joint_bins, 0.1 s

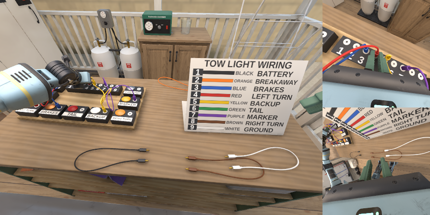R joints 129 81 -86 108 -54 84 -149, 423 -342 1119, 10 58 -81, 3 -82 -58, 26. L joints 100 53 -84 74 -128 47 -132, 713 453 934, 70 15 -70, 22 -98 0, 11. Torso joints 435. Base. Head 5 47. Camera 176 6 1346, 68 6 -73, 8 -100 0

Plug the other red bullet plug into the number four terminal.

128 128 128 128 128 128 128 59 128 128 128 128 128 128 128 1 128 128 128 128 128 128
